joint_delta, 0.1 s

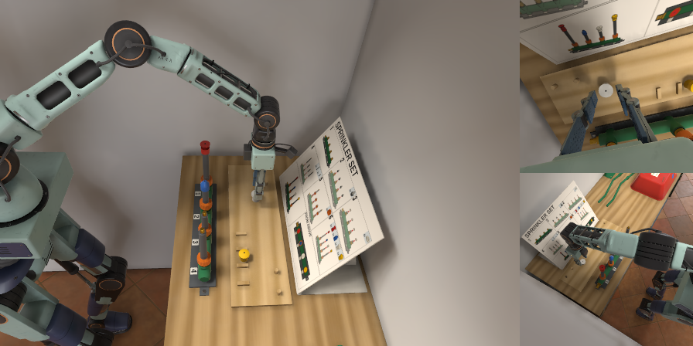R joints -36 61 -33 73 35 57 -4, 612 177 69, -1 0 -100, 1 -100 0, 45. Torso joints 412. Base. Camera 507 -563 912, 10 69 -72, 100 -6 8

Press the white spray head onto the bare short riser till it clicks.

R499501503506502490497500 B500500500
